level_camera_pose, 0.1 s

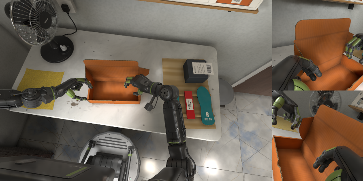R -19 700 268, -41 91 6, -67 -34 65, 41, tips 15 19 124, 23 75 125, 6 75 125, -10 40 66, -21 39 59. L -235 680 243, 67 73 -13, -34 15 -93, 47, tips 15 -15 124, 24 -78 125, 6 -78 125, -10 -40 66, -21 -39 60. Base. Camera 809, 1 94 35, 100 -1 0
R495675317459591506433466565041t500500500i500500500m500500500r500500500l500500500 L441670311567573487466515407047t500500500i500500500m500500500r500500500l500500500 B500500500

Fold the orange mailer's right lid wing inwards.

R503672318450586507445462574041i500499500 L447671308560579486460514409048i500499500m500499500r500500499
